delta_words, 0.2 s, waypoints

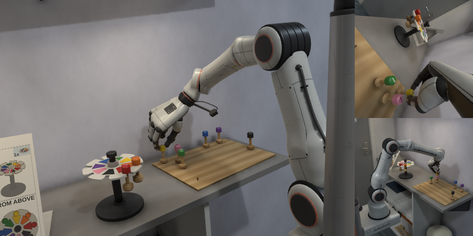R -95 385 1067, -26 87 42, -84 0 -54, 6, tips 22 46 176, 22 87 178, 9 62 103, -14 58 91, -30 56 82. Base. Camera 469, -2 26 97, 100 10 0

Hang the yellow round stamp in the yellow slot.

R up 7 near 2 tipaway 0 close 6t501513496i501487496m500500495r500500496l501501496 B500500500
